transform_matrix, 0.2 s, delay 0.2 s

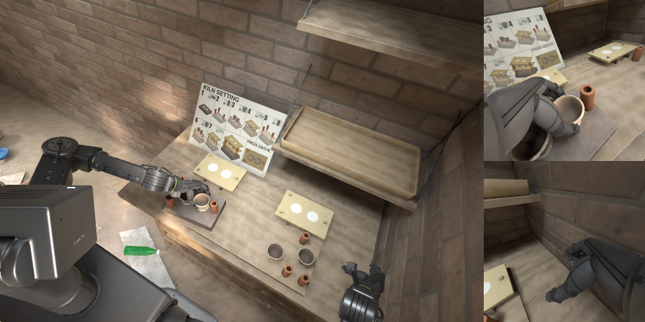R 469 -499 166, 56 32 -77, 50 -86 0, 70, tips 13 -2 104, 18 81 106, 3 81 105, -10 81 102, -23 79 90. L 453 51 95, -8 -49 -87, -99 16 0, 48, tips 13 -7 104, 18 -68 105, 3 -67 105, -11 -62 102, -23 -63 91. Base. Camera 98 -270 897, 58 28 -77, 49 -87 5
right matrix: 0.660 0.503 0.557 0.469 0.386 -0.864 0.323 -0.499 0.644 0.002 -0.765 0.166; gripper: 0.070; thumb: 0.013 -0.002 0.104; index: 0.018 0.081 0.106; middle: 0.003 0.081 0.105; ring: -0.010 0.081 0.102; little: -0.023 0.079 0.090
left matrix: -0.137 -0.987 -0.085 0.453 -0.854 0.161 -0.494 0.051 0.501 0.005 -0.865 0.095; gripper: 0.048; thumb: 0.013 -0.007 0.104; index: 0.018 -0.068 0.105; middle: 0.003 -0.067 0.105; ring: -0.011 -0.062 0.102; little: -0.023 -0.063 0.091
base: 0.000 0.000 0.000

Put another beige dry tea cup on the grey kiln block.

right matrix: 0.661 0.503 0.557 0.469 0.386 -0.864 0.324 -0.498 0.644 0.001 -0.765 0.166; index: 0.018 0.081 0.105; middle: 0.003 0.080 0.105; ring: -0.010 0.082 0.102; little: -0.024 0.081 0.089
left matrix: -0.137 -0.987 -0.085 0.452 -0.854 0.161 -0.494 0.051 0.502 0.005 -0.865 0.096; gripper: 0.050; thumb: 0.013 -0.006 0.104; index: 0.018 -0.070 0.105; middle: 0.003 -0.069 0.105; ring: -0.011 -0.063 0.102; little: -0.023 -0.064 0.091
